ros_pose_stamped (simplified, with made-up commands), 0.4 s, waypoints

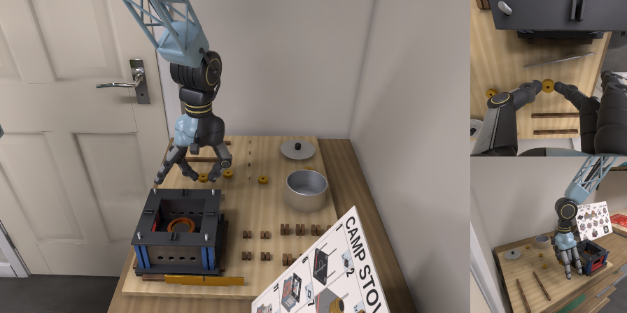R 605 223 82, -3 0 -100, -99 17 3, 21, tips 0 -24 175, 30 104 172, 0 20 177, -30 98 175. Base. Camera 646 -483 634, 5 81 -58, 100 -7 -2
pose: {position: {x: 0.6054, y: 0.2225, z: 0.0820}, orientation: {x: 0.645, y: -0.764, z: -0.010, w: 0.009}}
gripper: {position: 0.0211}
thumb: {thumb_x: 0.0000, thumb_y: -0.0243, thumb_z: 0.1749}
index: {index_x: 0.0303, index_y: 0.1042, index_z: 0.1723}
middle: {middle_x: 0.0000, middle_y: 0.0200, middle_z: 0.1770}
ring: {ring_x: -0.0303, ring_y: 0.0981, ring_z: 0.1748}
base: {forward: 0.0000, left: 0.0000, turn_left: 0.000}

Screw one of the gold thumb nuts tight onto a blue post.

pose: {position: {x: 0.5458, y: 0.1732, z: 0.1333}, orientation: {x: 0.645, y: -0.764, z: -0.009, w: 0.013}}
gripper: {position: 0.0064}
thumb: {thumb_x: 0.0000, thumb_y: -0.0168, thumb_z: 0.1724}
index: {index_x: 0.0303, index_y: 0.1000, index_z: 0.1743}
middle: {middle_x: 0.0000, middle_y: 0.0078, middle_z: 0.1729}
ring: {ring_x: -0.0303, ring_y: 0.0942, ring_z: 0.1768}
base: {forward: -0.0001, left: 0.0000, turn_left: 0.000}
